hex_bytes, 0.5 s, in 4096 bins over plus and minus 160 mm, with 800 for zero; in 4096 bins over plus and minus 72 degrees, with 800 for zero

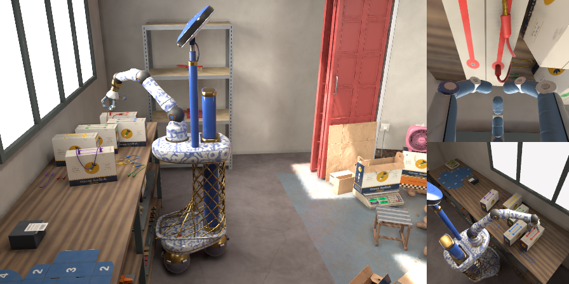R -796 798 2764, -38 92 -6, -31 -18 -93, 21, tips 0 -19 133, 16 9 132, -16 9 132. Base. Camera 1039, 0 36 93, 100 1 0

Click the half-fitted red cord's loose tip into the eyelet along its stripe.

9E074A73283093E68FDB6800800800800800800800800800800800800
